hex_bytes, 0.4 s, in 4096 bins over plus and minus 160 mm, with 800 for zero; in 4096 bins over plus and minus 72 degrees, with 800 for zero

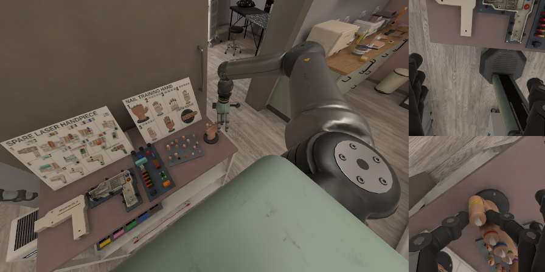R 101 615 578, -1 100 -6, 8 -5 -100, 18, tips 0 -18 144, 23 78 145, 0 18 146, -23 78 145. L -491 354 38, 0 100 0, 82 0 57, 126, tips 0 76 145, 23 -74 147, 0 -74 147, -23 -74 147. Base. Head -35 53. Camera 744, 0 80 60, 100 0 0

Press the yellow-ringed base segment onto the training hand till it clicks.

8048007E7800800800D0B8007D780380080D7F880083480480080D7F87FE8057FE800800800000800800800800800800800800800800800800800800800800800
